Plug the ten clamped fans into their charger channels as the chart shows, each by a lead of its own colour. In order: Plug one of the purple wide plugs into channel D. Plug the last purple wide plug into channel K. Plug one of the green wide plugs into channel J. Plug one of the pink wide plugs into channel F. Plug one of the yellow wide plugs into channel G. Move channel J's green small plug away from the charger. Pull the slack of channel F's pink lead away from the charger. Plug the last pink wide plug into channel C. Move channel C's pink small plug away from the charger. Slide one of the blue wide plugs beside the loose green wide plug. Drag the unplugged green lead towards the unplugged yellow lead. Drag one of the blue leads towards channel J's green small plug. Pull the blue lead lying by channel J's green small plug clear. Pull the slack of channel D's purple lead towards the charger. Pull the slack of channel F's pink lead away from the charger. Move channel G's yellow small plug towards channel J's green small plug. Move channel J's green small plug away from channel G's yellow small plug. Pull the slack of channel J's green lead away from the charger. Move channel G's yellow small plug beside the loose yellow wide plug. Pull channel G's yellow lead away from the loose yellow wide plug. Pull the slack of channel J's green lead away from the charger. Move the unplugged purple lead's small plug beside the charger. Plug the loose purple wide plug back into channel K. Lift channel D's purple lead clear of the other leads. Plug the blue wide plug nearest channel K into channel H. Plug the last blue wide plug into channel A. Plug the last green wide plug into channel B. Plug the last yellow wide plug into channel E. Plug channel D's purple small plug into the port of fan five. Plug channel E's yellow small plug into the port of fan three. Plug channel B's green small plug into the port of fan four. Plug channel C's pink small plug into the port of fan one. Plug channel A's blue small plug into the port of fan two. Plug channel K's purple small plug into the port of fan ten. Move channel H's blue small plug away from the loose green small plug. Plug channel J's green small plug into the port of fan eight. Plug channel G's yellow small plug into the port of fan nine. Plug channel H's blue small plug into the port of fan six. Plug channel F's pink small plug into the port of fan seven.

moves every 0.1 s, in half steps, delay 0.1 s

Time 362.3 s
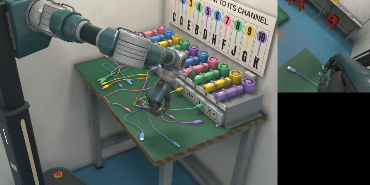C533 R524699512509600497425505434002t519535607i519557608m507545563r490543556l478542551e495610478

R532554476499492496500
R531548478499494498500
R519530486
hold
Rt500507497i500493496
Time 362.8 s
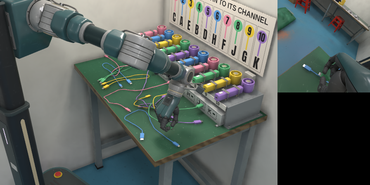C533 R532712507510599496428505430002t518535607i519557608m507545563r490543556l478542551e498614483

Rt500504498i500496497
R498498499
Ri501496498l500500501
Rm500500501
R498498499
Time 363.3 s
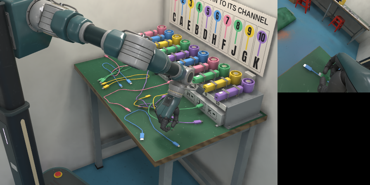C533 R532712507511599496428505430002t518534607i519557608m507545563r490543556l478542551e498614483

hold
hold
R498498501
hold
R504506499499500498500
R514520492499500496500
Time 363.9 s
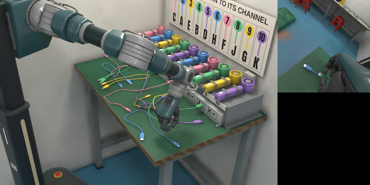C533 R532712507511599496428505430002t518534607i519557608m507545564r490543556l478542551e498614483

R521530487498500494500
R524534489498500494500
R519530492498500494500
R511526495498500494500
R505522496498500494500
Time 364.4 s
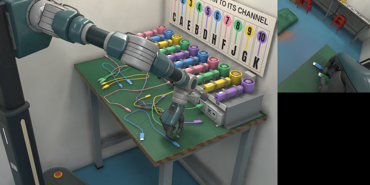C533 R538719505514599495429507430002t518534607i519557608m507545564r490543556l478542551e500618487

R501522498498500494500
R499516498498500494500
Rt501506497
Rt500507497i501495498
R500508500t500508496i501494497m500500499
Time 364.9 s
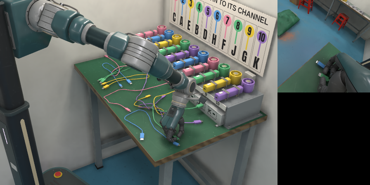C533 R539722504518598493429508430002t518534607i519556607m507545564r490543556l478542551e501619488

Rt500509496i501493497
Rt500508496i501494497m500499500r500500501
Rt500502499i500500499m500499505r500498503l500500501
Rt500497500i499507500m500499506r500499505l500499504
Rt499495500i498509501m500499508r500499505l501498504
